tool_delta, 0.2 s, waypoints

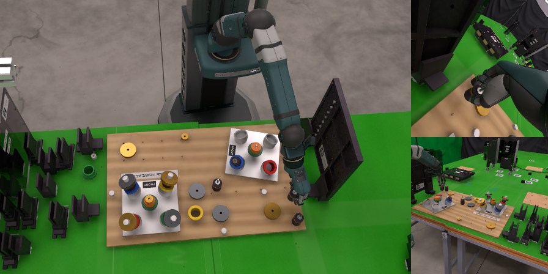R 377 1357 536, 0 100 -1, 32 -1 -95, 24, tips 15 26 124, 22 64 125, 4 66 125. Base. Camera 1448, 5 88 48, 100 -6 0

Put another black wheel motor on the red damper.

R500500488500500500485t501515496i499491498m500495498
